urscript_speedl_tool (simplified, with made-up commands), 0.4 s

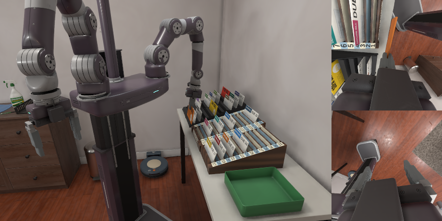R -315 279 497, 0 100 0, -64 0 -77, 94. L 141 473 1228, -18 98 -2, -98 -18 -7, 2. Base. Camera 671, -2 37 93, 100 5 0

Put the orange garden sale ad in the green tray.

right: speedl(in_tool([-0.002, -0.001, -0.001, 0.00, 0.00, 0.00]), a=5)
right: rq_move(0)
left: speedl(in_tool([-0.001, 0.001, 0.000, 0.00, 0.00, 0.00]), a=5)
left: rq_move(255)
set_base([0.049, -0.079, 0.000])
